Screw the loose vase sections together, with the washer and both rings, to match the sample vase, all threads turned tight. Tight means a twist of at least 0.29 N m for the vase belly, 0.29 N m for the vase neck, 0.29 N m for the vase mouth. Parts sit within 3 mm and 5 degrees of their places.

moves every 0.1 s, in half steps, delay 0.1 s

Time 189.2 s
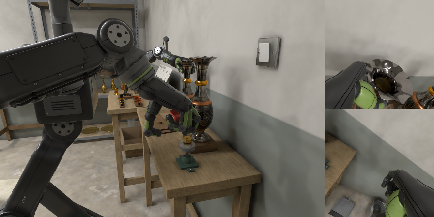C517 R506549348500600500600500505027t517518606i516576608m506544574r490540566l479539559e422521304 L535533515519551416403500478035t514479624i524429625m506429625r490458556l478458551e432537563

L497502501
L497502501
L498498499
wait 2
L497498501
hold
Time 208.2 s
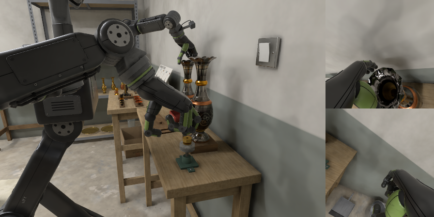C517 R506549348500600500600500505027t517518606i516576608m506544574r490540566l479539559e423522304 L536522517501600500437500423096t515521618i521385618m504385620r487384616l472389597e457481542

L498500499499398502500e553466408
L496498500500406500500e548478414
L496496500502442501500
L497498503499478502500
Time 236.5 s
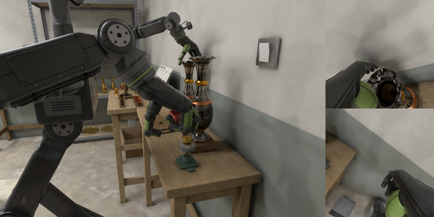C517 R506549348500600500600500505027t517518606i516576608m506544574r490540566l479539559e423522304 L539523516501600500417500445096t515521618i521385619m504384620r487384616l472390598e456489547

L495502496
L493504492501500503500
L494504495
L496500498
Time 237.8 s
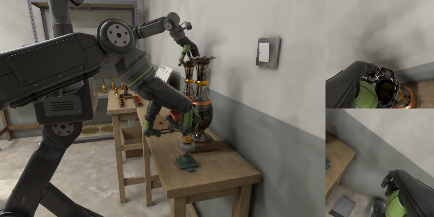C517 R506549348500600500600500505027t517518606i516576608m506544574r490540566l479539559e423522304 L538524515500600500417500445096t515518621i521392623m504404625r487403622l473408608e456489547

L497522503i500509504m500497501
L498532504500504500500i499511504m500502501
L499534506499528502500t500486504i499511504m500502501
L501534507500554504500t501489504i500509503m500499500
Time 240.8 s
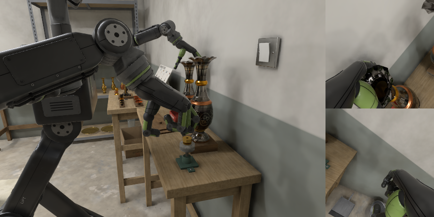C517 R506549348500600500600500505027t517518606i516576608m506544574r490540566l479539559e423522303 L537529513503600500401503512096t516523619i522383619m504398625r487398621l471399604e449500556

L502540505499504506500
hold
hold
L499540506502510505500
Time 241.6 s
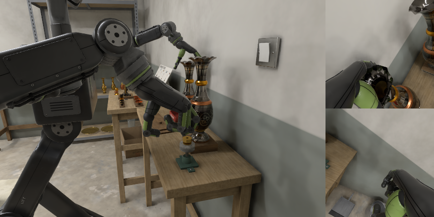C517 R506549348500600500600500505027t517518606i516576608m506544574r490540566l479539559e423522303 L537529513503600499404503527096t517524618i522382618m504398625r487398621l471399604e449502557

hold
L502502505500498504500t498486505i500511505m500501500l501500500
L502504505502494505500t499495502i500503502r500501500
Lt500503499i500498499m500499500r500499500l500499500
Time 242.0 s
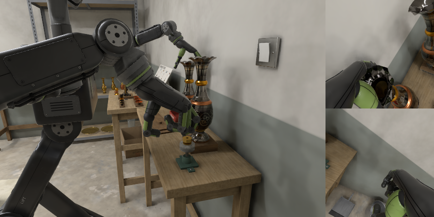C517 R506549348500600500600500505027t517518606i516576608m506544574r490540566l479539559e423522303 L537528513501600499403501526096t517521620i522384620m504398625r487399621l471399604e450501556

Lt501507496i499496497m500496500r500496500l499498499
L496508505t500509494i499495496m500494499r500494500l500498499
L498506504t498512491i499490490m500480489r501481491l498482486
L501498503t500509491i500493492m500483490r501484491l500483486
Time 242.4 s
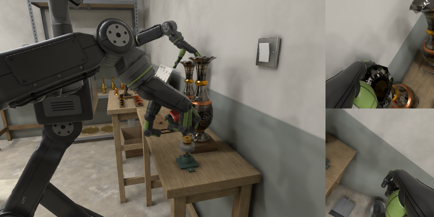C517 R506549348500600500600500505027t517518606i516576608m506544574r490540566l479539559e423522304 L537529514500600500403500525096t518528615i521378615m504394625r487393621l471397603e450501556

L501492503t497505494i500500499r501489493l501487490
L499490502t494501497i500505504r500495496l501494495
L497488501t495497500
L497482501t496496502
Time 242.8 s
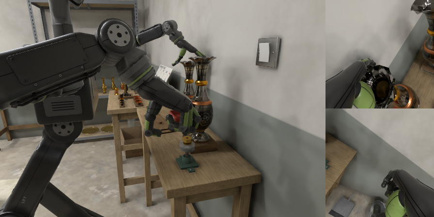C517 R506549348500600500600500505027t517518606i516576608m506544574r490540566l479539559e423522304 L537528514500600500403500525096t514535608i521376613m504378615r488378612l471382591e450501556

L498474499500498500500t500496503
L498460499500496500500t502496504
L498446499500492500500
L492438498500490500500
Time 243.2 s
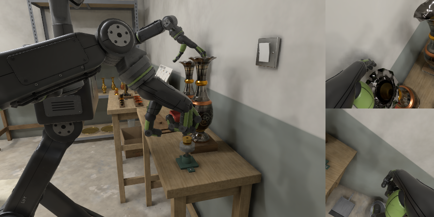C517 R507549348500600500600500505027t517518606i516576608m506544574r490540566l479539559e423522304 L538521514500600500403500523096t514530612i521378614m504378615r488377611l472382592e451499555

L479440497500490500500t501499501e493466492
L451454491500496500500
L423472487500502500500
L402486484501508503500
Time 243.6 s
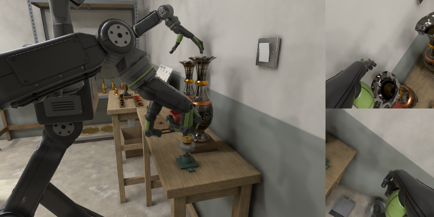C517 R507549348500600500600500505027t517518606i516576608m506544574r490540566l479539559e423522304 L531511512500600500402500518096t515528613i521378614m504378615r487377611l472382592e449493554

L392492481501510503500
L387494482499510502500e437508528
L390494481499510502500e436506524
L409496483500510504500
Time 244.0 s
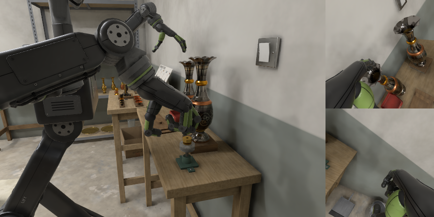C517 R506549348500600500600500505027t517518606i516576608m506544574r490540566l479539559e423522304 L508509508500600501403499525096t515528613i521378614m504378615r487377611l472382591e436494560

L432498486500508504500
L462496491
L487498499
hold
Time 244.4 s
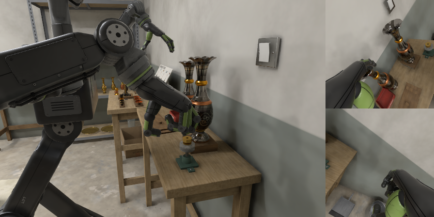C517 R506549348500600500600500505027t517518606i516576608m506544574r490540566l479539559e423522304 L496508506498600501404498529096t515528613i521378614m504378615r487377611l472382591e429495563

hold
hold
hold
hold
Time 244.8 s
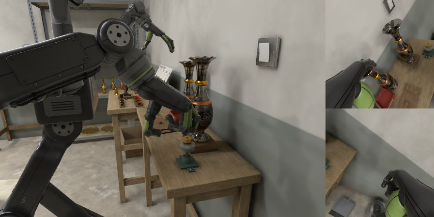C517 R506549348500600500600500505027t517518606i516576608m506544574r490540566l479539559e423522304 L496509506498600501404498529096t515528613i521378614m504378615r487377611l472382591e429495563

L500500500
hold
hold
hold
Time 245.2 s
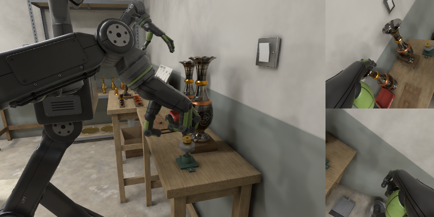C517 R506549348500600500600500505027t517518606i516576608m506544574r490540566l479539559e423522304 L496509506498600501404497529096t515528613i521378614m504378615r487377611l472382591e429495563

hold
hold
hold
hold
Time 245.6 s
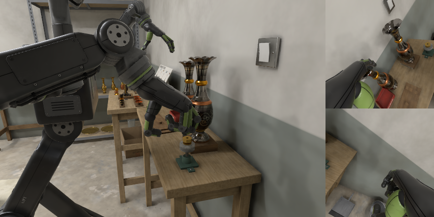C517 R506549348500600500600500505027t517518606i516576608m506544574r490540566l479539559e423522304 L496509506498600501404497529096t515528613i521378614m504378615r487377611l472382591e429495563

done
